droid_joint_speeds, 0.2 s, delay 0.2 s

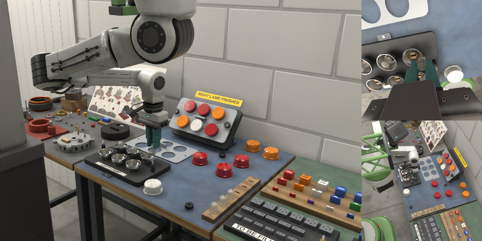R joints -107 72 108 112 -67 -81 -10, 575 260 105, 0 0 -100, 1 -100 0, 18. Torso joints 520. Base. Camera -261 -526 613, 73 59 -35, 63 -78 2

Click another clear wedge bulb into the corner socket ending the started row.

[-0.01, 0.00, 0.00, -0.02, -0.01, 0.00, 0.03, 1.00, 0.000, 0.000, 0.000, 0.00]
